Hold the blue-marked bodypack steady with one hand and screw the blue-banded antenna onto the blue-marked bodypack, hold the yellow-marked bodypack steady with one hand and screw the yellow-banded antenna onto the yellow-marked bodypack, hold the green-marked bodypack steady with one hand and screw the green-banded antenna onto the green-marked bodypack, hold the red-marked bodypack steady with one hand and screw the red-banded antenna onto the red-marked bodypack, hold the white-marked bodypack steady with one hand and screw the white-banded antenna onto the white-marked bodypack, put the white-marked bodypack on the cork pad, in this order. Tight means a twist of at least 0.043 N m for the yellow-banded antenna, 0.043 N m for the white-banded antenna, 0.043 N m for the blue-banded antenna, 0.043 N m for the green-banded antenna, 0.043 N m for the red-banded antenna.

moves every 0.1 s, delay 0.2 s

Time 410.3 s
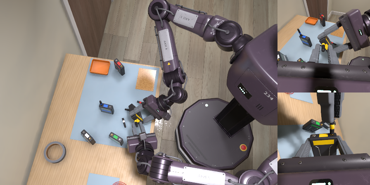C568 R495781335420552469440426531064e524727437 L497769326480552583598502522020e589721264

L503499501511472455500
L503500501511472454500
L502499501511472454500e494500511
L502499500511472455493e495498506
L503499500511472455500e496498504
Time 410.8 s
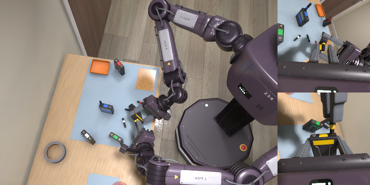C568 R495781335420552469440426531064e524727437 L496769326480552583540426555020e586726269

L504499500510474457500e499496503
L503499500506484474500
L502498500503494492495
L503499501501499499500
L503499501500500500497
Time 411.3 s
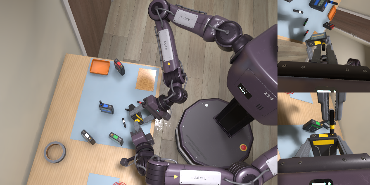C568 R495781335420552469440426531064e524727437 L496769326480552583463417543009e586725269

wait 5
L503499501
hold
hold
L503499501495512520500
L503499501491524539500
L503499501489529545500
